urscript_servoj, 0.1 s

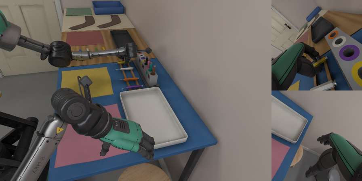R joints 41 39 -20 122 34 -99 35, 516 -210 930, 0 0 -100, 100 0 0, 96, tips 15 -12 123, 21 106 124, 4 106 125, -13 107 122, -28 104 102. L joints 56 18 -19 55 -29 -104 89, 600 448 802, -7 29 -95, 10 -95 -30, 18, tips 14 -30 125, 24 -64 126, 7 -64 125, -10 -40 66, -21 -39 60. Torso joints 206. Base. Camera 478 -461 1349, 16 75 -64, 98 -17 5
servoj([0.7206, 0.6853, -0.3497, 2.1343, 0.6017, -1.7239, 0.6062]) # right
rq_move(0) # right
set_thumb([0.015, -0.012, 0.123]) # right
set_index([0.021, 0.106, 0.124]) # right
set_middle([0.004, 0.106, 0.125]) # right
set_ring([-0.013, 0.107, 0.122]) # right
set_little([-0.028, 0.104, 0.102]) # right
servoj([0.9736, 0.3099, -0.3231, 0.9550, -0.5117, -1.8150, 1.5472]) # left
rq_move(206) # left
set_thumb([0.014, -0.030, 0.125]) # left
set_index([0.024, -0.064, 0.126]) # left
set_middle([0.007, -0.064, 0.125]) # left
set_ring([-0.010, -0.040, 0.066]) # left
set_little([-0.021, -0.039, 0.060]) # left
set_torso([0.206])
set_base([0.000, 0.000, 0.0000])

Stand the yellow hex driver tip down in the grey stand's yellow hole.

servoj([0.9716, 0.3092, -0.3231, 0.9519, -0.5121, -1.8100, 1.5503]) # left
set_ring([-0.010, -0.041, 0.065]) # left
set_little([-0.021, -0.039, 0.059]) # left
set_base([0.000, 0.000, -0.0004])
